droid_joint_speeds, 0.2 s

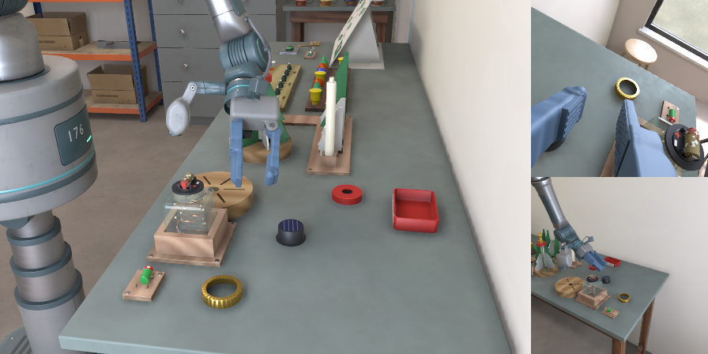R joints 5 53 106 -86 53 -32, 572 -248 124, 9 -81 -58, -98 -18 9, 36. Torso joints 244. Base. Camera 721 -983 500, -13 88 -45, 99 14 -3

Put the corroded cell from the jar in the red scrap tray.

[0.02, -0.31, 0.30, 0.42, 0.41, -0.24, 0.60, 0.000, 0.000, 0.000, 0.00]
